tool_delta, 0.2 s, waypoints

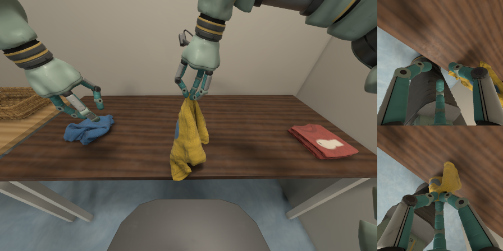R 8 174 350, -22 97 11, 97 21 11, 0, tips 0 -12 145, 3 1 146, -8 3 144. L -286 213 310, 14 97 20, 32 -24 92, 40, tips 0 28 147, 24 -14 147, -25 -14 147. Base. Head 0 40. Camera 1292, 0 65 76, 100 0 0

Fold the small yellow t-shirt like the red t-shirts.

R543516554499509498538t500528481i465480463m533483470 L500499500500500499501t500500501i501500500m500499499 B500500500 E499500
